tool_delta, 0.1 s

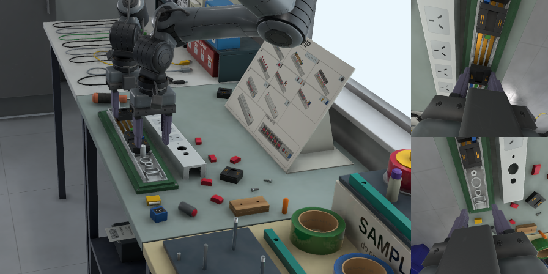R -90 679 1348, 0 100 0, 94 0 34, 55. L -179 725 1601, -1 100 -1, -94 -1 -34, 43. Base. Camera 786, 2 44 90, 100 -5 0

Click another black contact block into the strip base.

L500500505500500500490 B500500500
